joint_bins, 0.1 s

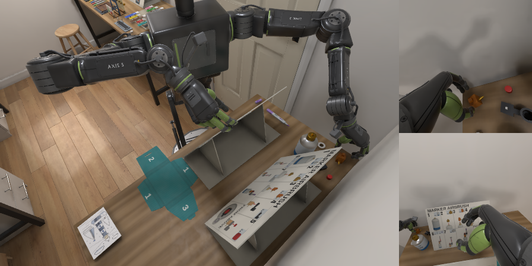R joints 119 43 -96 121 75 -54 107, 460 -14 382, 5 63 -77, 100 -8 0, 40, tips 15 19 124, 24 74 125, 6 74 125, -10 40 66, -21 39 60. L joints 95 59 -123 87 52 -54 90, 553 445 68, 0 0 -100, -76 -65 0, 41, tips 15 -19 125, 24 -75 125, 6 -75 125, -10 -40 66, -21 -39 60. Torso joints 435. Base. Camera 814 -165 825, -59 11 -80, 30 95 -9

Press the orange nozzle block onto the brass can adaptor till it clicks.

128 128 128 128 128 128 128 106 128 128 128 128 128 128 128 128 128 128 128 128 128 128 128 128 128 128 128 128 128 128 108 128 128 128 128 128 128 128 128 128 128 128 128 128 128 128 128 128 128 128
